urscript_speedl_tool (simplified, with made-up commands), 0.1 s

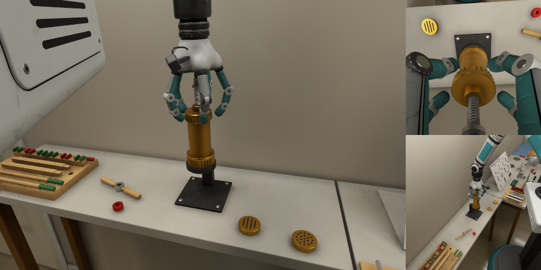R -19 195 546, 0 100 0, -26 0 97, 71, tips 0 -44 147, 42 -13 147, 26 35 147, -26 35 147, -41 -13 147. Base. Camera 433, -2 42 91, 100 5 0

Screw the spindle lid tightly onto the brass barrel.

speedl(in_tool([0.000, 0.000, 0.000, 0.01, 0.00, -2.02]), a=5)
rq_move(140)
set_thumb([0.000, 0.000, 0.000])
set_index([0.000, 0.000, 0.000])
set_middle([0.000, 0.000, 0.000])
set_ring([0.000, 0.000, 0.000])
set_little([0.000, 0.000, 0.000])
set_base([0.000, 0.000, 0.00])
